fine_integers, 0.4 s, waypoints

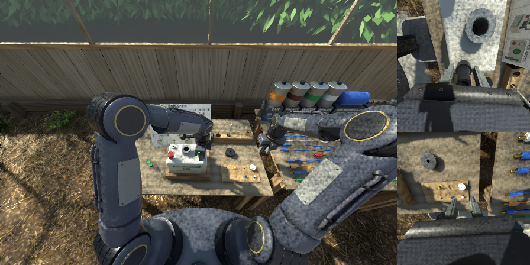R 444 -350 197, 0 0 -100, 1 -100 0, 29. L 424 -17 194, 0 0 -100, 99 -17 0, 47. Base. Head 0 49. Camera 51 -1 798, 66 0 -75, 0 -100 0
44391,-34957,19675,31381,96,-1,2935,42357,-1655,19421,23948,20262,-35,4666,0,0,0,-2,8514

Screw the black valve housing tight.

44386,-34949,19693,31376,97,5,2935,42334,-1636,19490,21904,22472,-27,666,-2,-7,1,-6,8514
